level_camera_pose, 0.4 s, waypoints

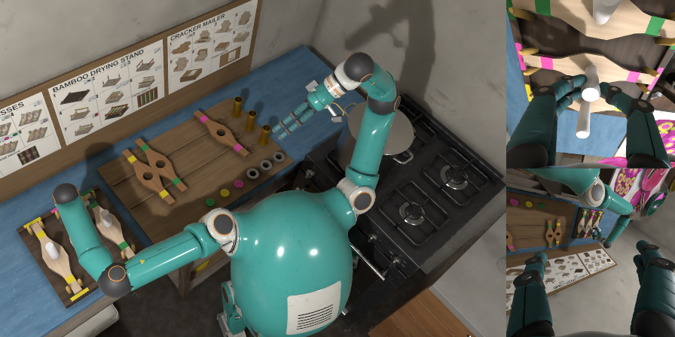R 219 964 782, -63 75 -21, -34 -51 -79, 126, tips 0 -75 146, 12 74 147, -12 74 147. L -380 1481 679, -2 100 1, 72 2 -69, 18, tips 0 20 145, 12 -13 146, -12 -16 147. Base. Camera 1600, 11 83 54, 99 -13 0
R555741446437575479466449421126t500500500i500500500m500500500 L405870420498600501572502431018t500500500i500500500m500500500 B500500500

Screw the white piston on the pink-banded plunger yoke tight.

R554741446 L405870420498600500578502437022t500502500i500497500m500498500
